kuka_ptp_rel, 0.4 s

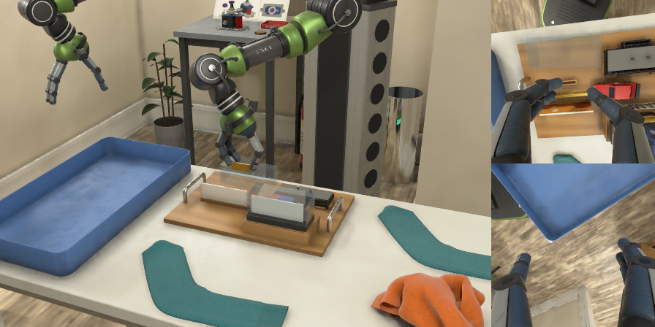R joints 4 45 31 -3 -116 -5, 626 -267 220, 0 0 -100, 100 0 0, 126, tips 0 -75 146, 12 74 147, -12 74 147. L joints -14 7 71 -27 -105 -65, 423 163 104, -18 -10 -98, -28 96 -5, 40, tips 0 29 145, 12 -24 146, -12 -32 147. Torso joints 820. Base. Camera 1231 1173 705, -57 -70 -42, -77 64 -2

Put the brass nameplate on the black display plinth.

R: PTP_REL {A1 0.04, A2 -0.05, A3 0.09, A4 -0.01, A5 -0.03, A6 -0.05}
L: PTP_REL {A1 6.65, A2 -12.51, A3 14.61, A4 -2.97, A5 1.46, A6 -7.01}
L: GRIP(26.4)
L: SET_thumb({thumb_x 0.0, thumb_y 3.0, thumb_z 0.6})
L: SET_index({index_x 0.0, index_y -1.6, index_z 0.1})
L: SET_middle({middle_x 0.0, middle_y -1.3, middle_z 0.8})
